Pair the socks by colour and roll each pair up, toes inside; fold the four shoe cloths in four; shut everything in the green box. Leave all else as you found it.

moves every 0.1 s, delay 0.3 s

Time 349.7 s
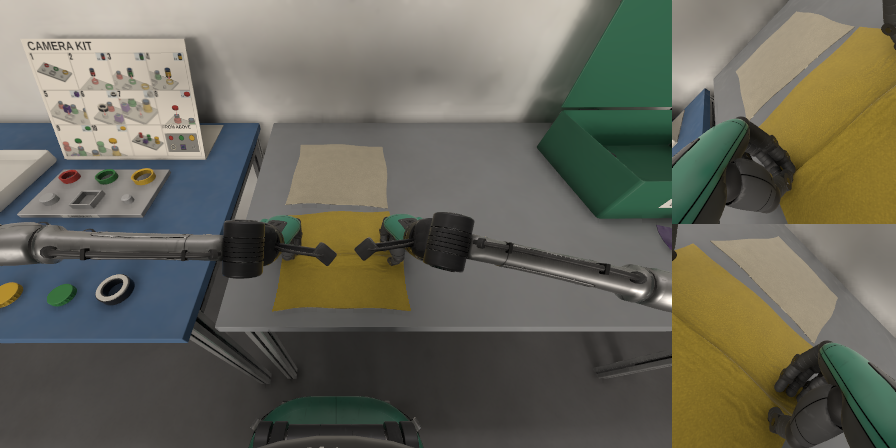C551 R532612322500600503486497599016t516535621i521563624m504567624r488566622l472568609e615557263 L481612321500600505490505401000t515452620i520444624m504445624r488447622l472445609e397543275 E500543

Rt499496502m500499501r500496500l500497500
Rt499496501m500499501l500498500
Rm500498501r500498500l500498500
R500500501t500496501i500502501m501500500r500501500l500501500
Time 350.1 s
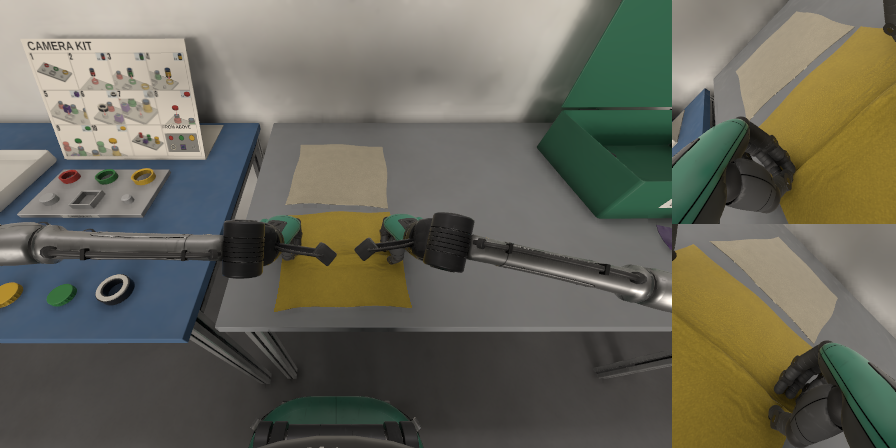C551 R532612322500600503486497599015t516533623i520562624m504565624r488561622l472563609e615557263 L481612321500600505490505401000t515452620i520444624m504445624r488447622l472445609e397543275 E500543

R500499502498500500500m500501500r500504500l500503500
R500499504t500492501i501508501m500507500r500509500l500511500
R500499504t500495500i501506500m500506500r500508500l500505500
R500499504t500494500i500506500m500505500r500508500l500508500
R500500503t500491500i500509500m500508500r500510500l500510500
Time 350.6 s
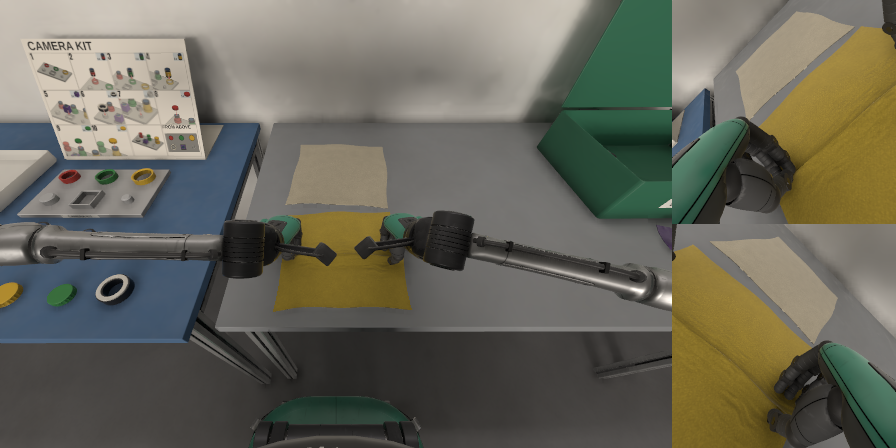C551 R532612322500600502486498599019t515530624i520564625m504564625r488561622l472563609e615557263 L481612321500600505490505401000t515452620i520444624m504445624r488447622l472445609e397543275 E500543

R500501502t500491500m500508500r500509500l500511500
R500504501m500506500
Ri500503500
Rr500501500
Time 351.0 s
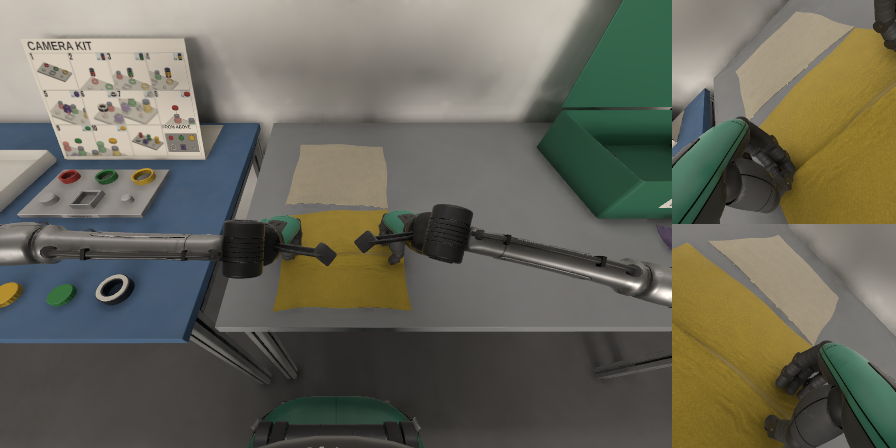C551 R532612324500600501486499599039t515520624i521574626m504574625r487574622l472576610e614557264 L481612321500600505490505401000t515452620i520444624m504445624r488447622l472445609e397543275 E500543

R500504500t500497501i500504500m500503501 Li500508497
Rt500496501
Ri500504500
Ri500501500
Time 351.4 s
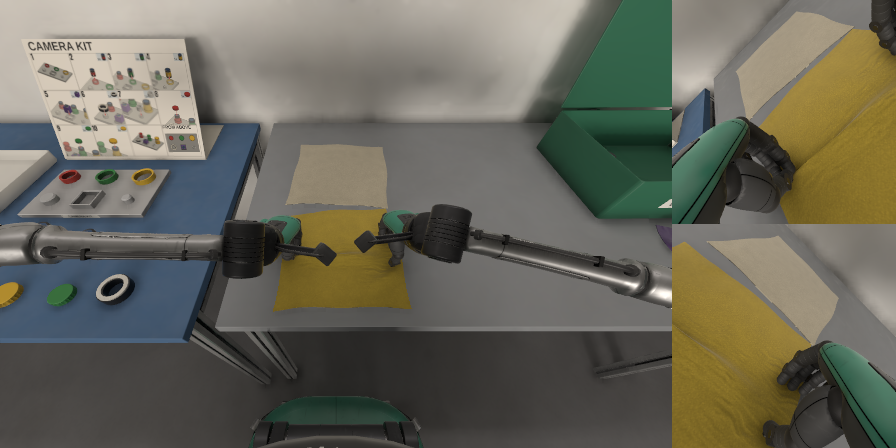C551 R531612324499600501486499599043t515518624i521575625m504576625r487578622l472581609e614557264 L481612321500600505490505401000t515451620i520444624m504445624r488447622l472445609e397543275 E500543

Rt500498500i500499500m500501500r500499500
R501503499t501503500m500500501r500495500l500495500
Rt501509499i500495500m500498500l500494500
R501502500t501516497i500492499m500496499r500496500
Rt502520496i500490499m500494499r500497500l500497500
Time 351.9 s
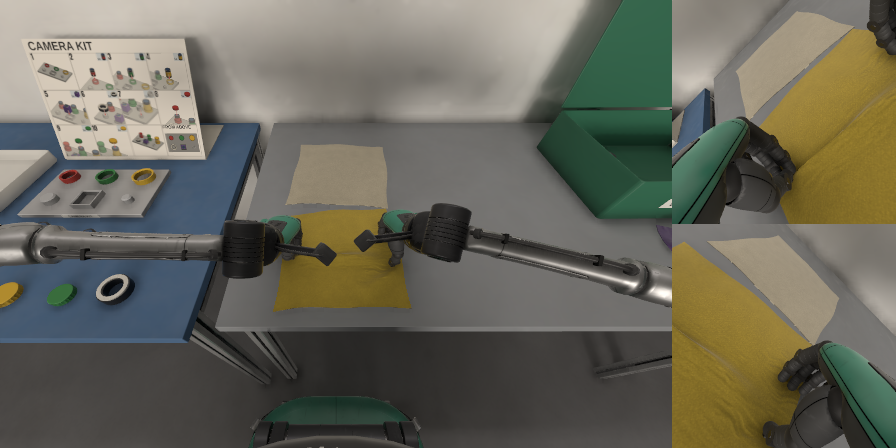C551 R531612324500600501486499599045t515518624i521578625m504576625r487577622l472580609e614557264 L481612321500600505490505401000t515451620i521444624m504445624r488447622l472445609e397543275 E500543

Rt501516496i500491498m500494499r500496500l500496500
R500501499i500492499m500494500r500495500l500495500
Rt500506499i500493499m500494500r500495500l500494500
Rt500503500r500496500
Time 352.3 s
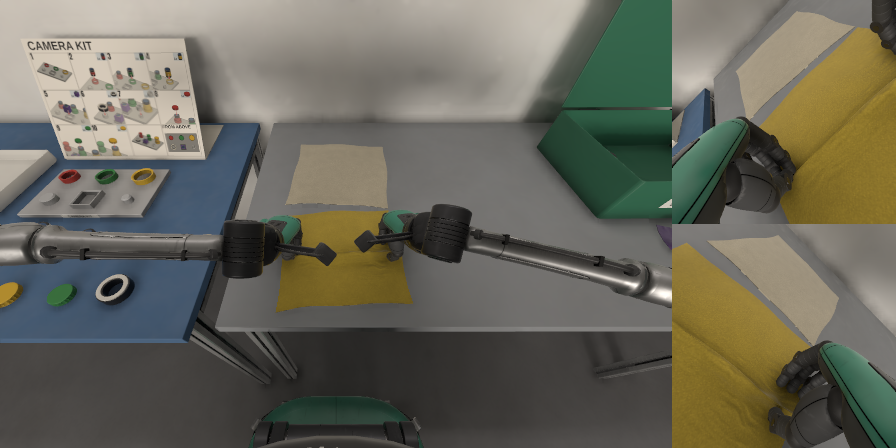C551 R532612324499600501486499599018t517537621i521569624m504570624r487571622l472574609e614557264 L481612321500600505490505401000t515451620i521444624m504445624r488447622l472445609e397543275 E500543

Rt500504500i500496500m500496500r500496500l500496500
Ri500497500m500497500r500496500l500496500
Rt500504499i500496500m500496500r500496500l500496500
Rt500504499i500496499m500496500r500496500l500496500
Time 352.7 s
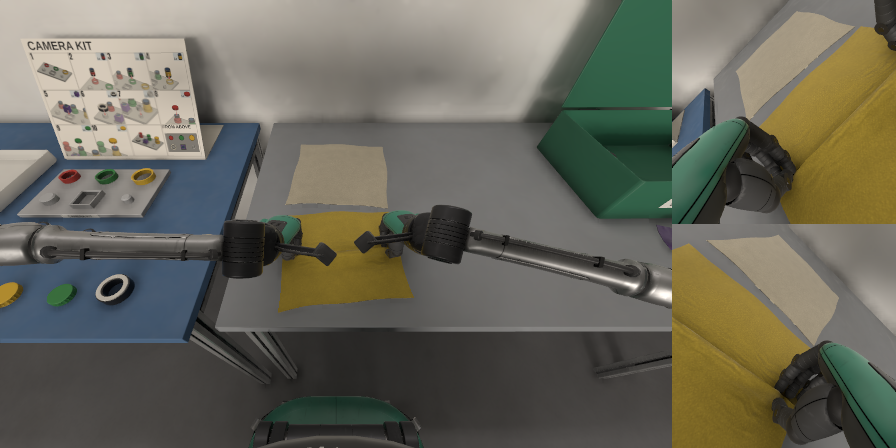C551 R532612324500600501486499599006t517542620i521562623m504565624r487566622l473568609e614557264 L481612321500600505490505401000t515451620i521444624m504445624r488447622l472445609e397543275 E500543

Rt500505499i500496499r500497500l500497500
Ri500496499m500497500r500497500l500497500
Rt500505498i499495499r500497500
Rt500506498i499494499m500497500l500498500
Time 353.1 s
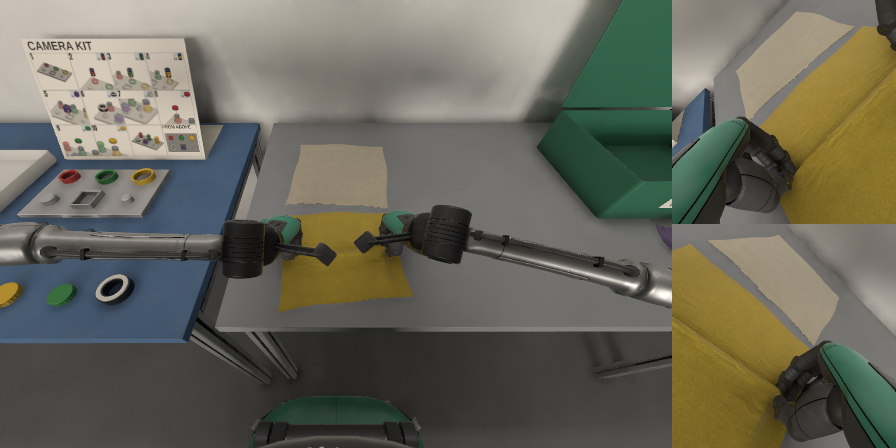C551 R532612324500600501486499599000t517545620i521559623m504560624r487561622l473563609e614557264 L481612321500600505490505401000t515451620i521444624m504445624r488447622l472445609e397543275 E500543

Rr500498500l500498500
Ri500494498m500497499l500498500
Rt501508497i500493498m500497499r500498500l500498500
hold
Rl500499500
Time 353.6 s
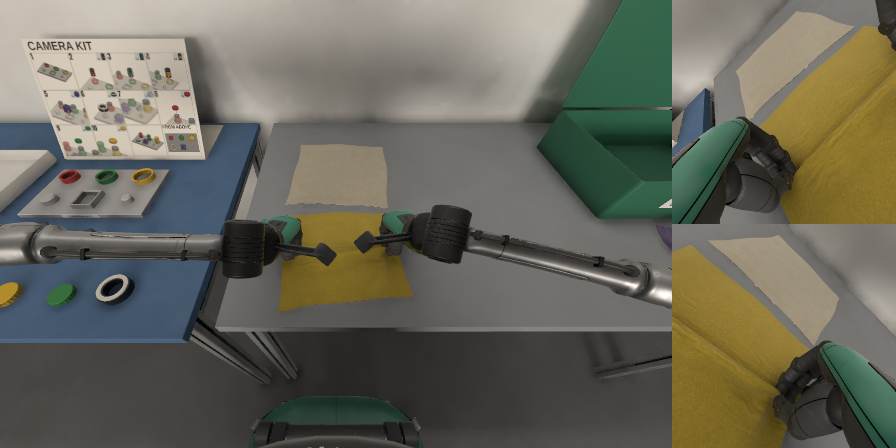C551 R532612324499600501486499599000t516546620i521559624m504557624r487557622l473559609e614557264 L481612321500600505490505401000t515451620i521444624m504445624r488447622l472445609e397543275 E500543

Ri500492498r500499500l500499500
Rt501509497
Rm500497499r500499500l500499500
Ri499492497l500499500
Rt500510496i499491497m500496499r500498500l500498500
hold
R500500500500499499500 L500499501499499500500
R500496500500497499500t501510496 L500496501498497500500
R500491500501496500500 L500492501498496500500
R501486500i500490497 L500487500
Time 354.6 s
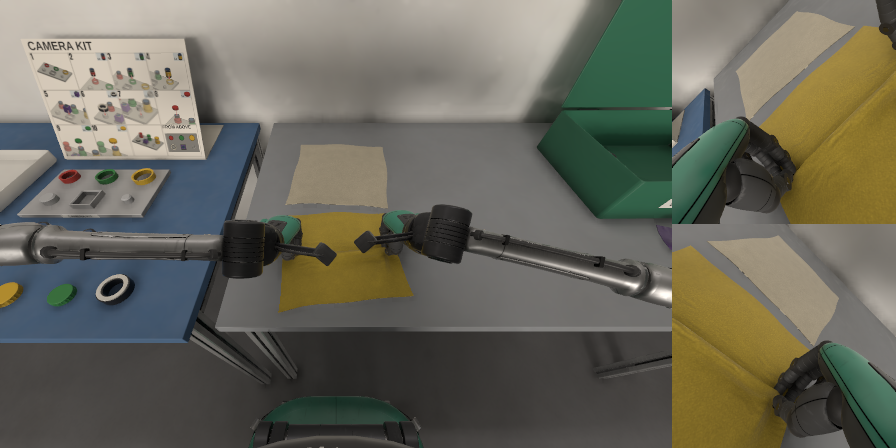C551 R531612324499600501486499599000t516546621i521559625m504556624r487554622l473556609e614557264 L481612321500600505490505401000t515451620i521444624m504445624r488447622l472445609e397543275 E500543

R500482498 L500483498
R499480496t501510496m500496499r500499500l500499500e502490503 L499479497t500512505i500497501m500497502r500501500l500501500
R500478495 L500477496t500507505i500502501m500502502r500505500l500505500
R501475492499501500500t501511495 L500475494499501500500r500502500l500502500
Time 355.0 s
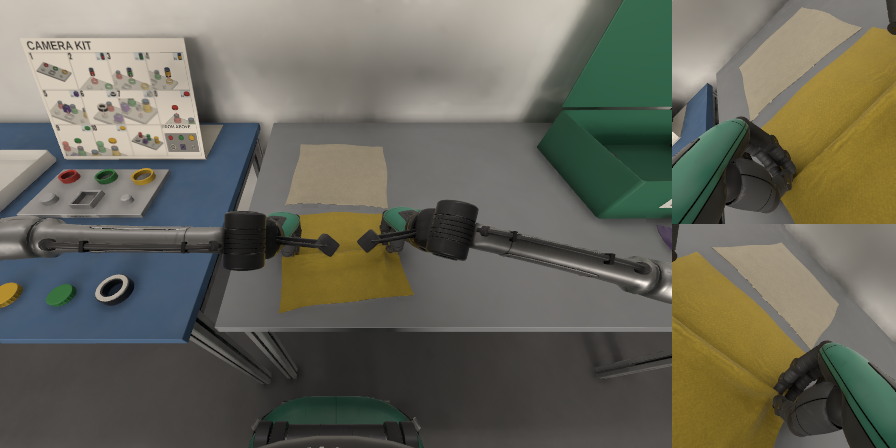C551 R532609324500600502482498598000t516546621i521559625m504555624r488553622l473555609e615556264 L481608321500600502494502400000t515451620i521444624m504445624r488447622l472445609e397542275 E500543

R501473490i499490496 L500473493t500498501i500504500m500505500
R500472488499502500500 L500471491499501500500t500498500i500504500m500502500e496485498
R499476488 L501474490499502500500t501491497i500504499m500502499r500499500
R500487493 L500486494t502483494i499508497m500504498
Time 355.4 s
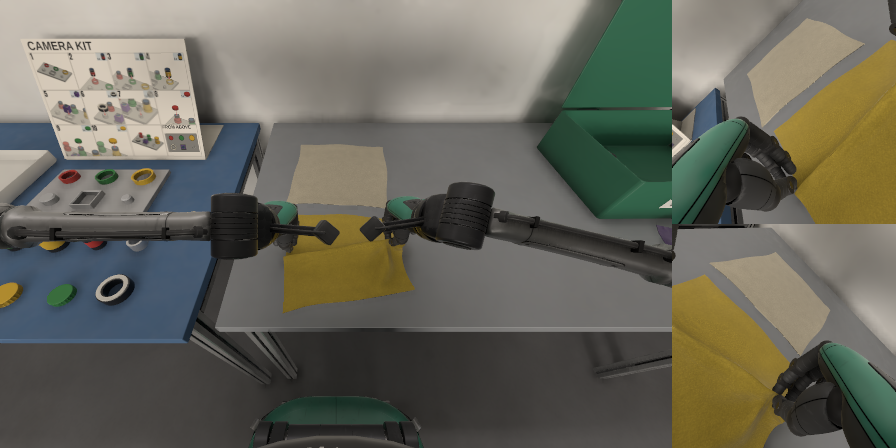C551 R532599321500600502483498599000t517546622i522558625m504554624r488553622l473555609e617552264 L481599319500600502493502400000t515459625i521445626m504446626r487450622l472449609e396538274 E500543

R500496498 Lt502483493i499508496
Lt501494498i500504498m500502499
Lt501498499i500503499m500501500
Lt501499499i500502499
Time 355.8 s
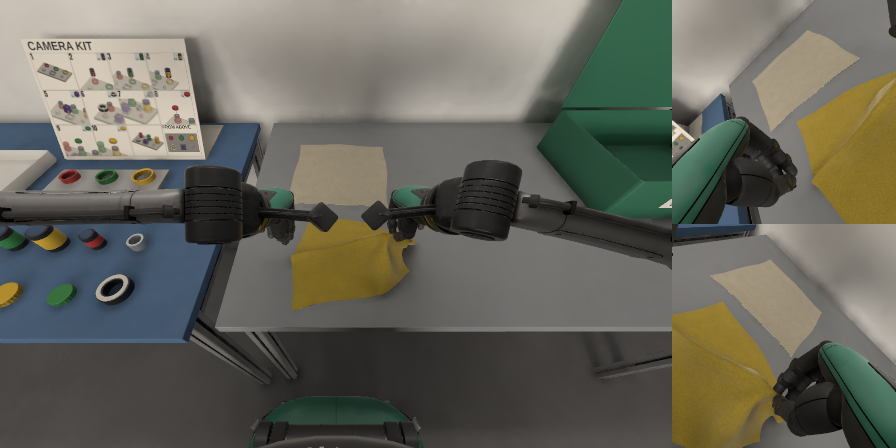C551 R532590317500600501485499599000t517546621i521558625m504554624r488552622l473554609e617549265 L481589315500600501491501400000t515456624i521447626m504449625r488449622l472448609e394534274 E500543

hold
hold
L503504503500501500500t500498499m500500499r500499500l500499500
L507508507501503500500t500501500i500501500m500498500r500498500l500497500
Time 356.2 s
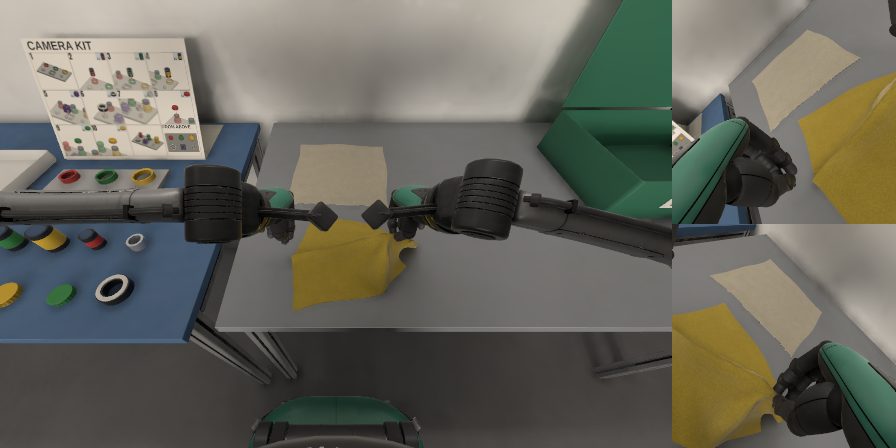C551 R532590317500600501485499599000t517546621i521558625m504554624r488552622l473554609e617549265 L480589315500600501491501400000t515456624i521446626m504449625r488449622l472448609e394534273 E500543

L509510508501503500500t500509500i500494500m500492500r500492500l500494500
L509510508501503500500t500506501i500498500m500496501r500495500
L508510508501503500500t500509501i500494500m500492500r500492500l499492500
L508509508501503500500t500504500i500498500m500497500r500497500l500495500
